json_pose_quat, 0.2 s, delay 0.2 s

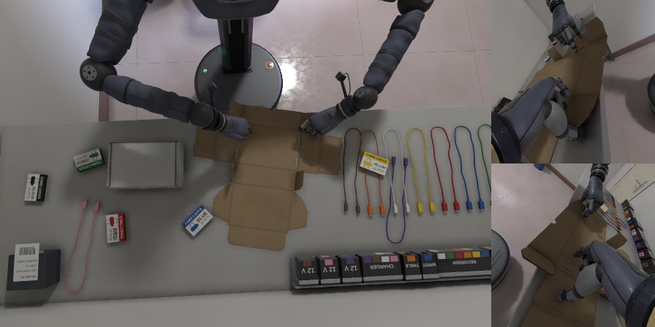R 456 -37 831, -1 -1 -100, 18 98 -2, 60, tips 15 -5 125, 15 97 126, 6 44 74, -10 40 67, -21 39 59. L 461 232 804, 7 -20 -98, -34 92 -21, 30, tips 16 -16 107, 16 -78 107, 7 -43 74, -10 -40 66, -21 -39 59. Base. Camera 712 -42 1778, -14 2 -99, 9 100 1
{"right": {"position": [0.456, -0.037, 0.831], "rotation": [0.003, -0.090, -0.996, 0.008], "gripper": 0.060, "thumb": [0.015, -0.005, 0.125], "index": [0.015, 0.097, 0.126], "middle": [0.006, 0.044, 0.074], "ring": [-0.010, 0.040, 0.067], "little": [-0.021, 0.039, 0.059]}, "left": {"position": [0.461, 0.232, 0.804], "rotation": [0.017, -0.176, 0.979, -0.103], "gripper": 0.030, "thumb": [0.016, -0.016, 0.107], "index": [0.016, -0.078, 0.107], "middle": [0.007, -0.043, 0.074], "ring": [-0.010, -0.040, 0.066], "little": [-0.021, -0.039, 0.059]}, "base": [0.000, 0.000, 0.000]}

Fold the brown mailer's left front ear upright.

{"right": {"position": [0.461, -0.044, 0.828], "rotation": [0.002, -0.062, -0.998, 0.008], "thumb": [0.015, -0.005, 0.124], "index": [0.015, 0.099, 0.126], "little": [-0.021, 0.039, 0.060]}, "left": {"position": [0.444, 0.208, 0.804], "rotation": [0.021, -0.219, 0.970, -0.101], "gripper": 0.029, "thumb": [0.015, -0.016, 0.107], "index": [0.016, -0.078, 0.108], "middle": [0.007, -0.043, 0.075]}, "base": [0.000, 0.000, 0.001]}
